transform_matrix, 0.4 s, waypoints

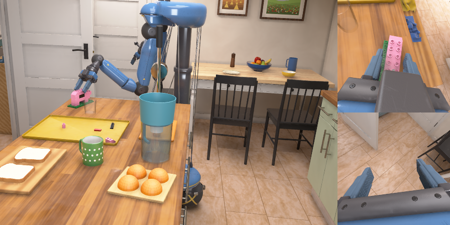R 311 -540 101, 43 -60 -67, -54 -77 34, 94. L 439 468 88, 25 70 -66, 94 -33 1, 46. Base. Camera -237 2289 599, 8 -95 -32, -99 -10 5
right matrix: 0.724 -0.541 0.428 0.311 -0.219 -0.769 -0.601 -0.540 0.655 0.341 -0.675 0.101; gripper: 0.094
left matrix: 0.215 0.943 0.254 0.439 0.629 -0.333 0.702 0.468 0.747 0.008 -0.665 0.088; gripper: 0.046
base: 0.000 0.000 0.000

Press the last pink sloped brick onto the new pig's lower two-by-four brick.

left matrix: 0.225 0.938 0.262 0.419 0.627 -0.345 0.699 0.493 0.746 0.007 -0.666 0.140
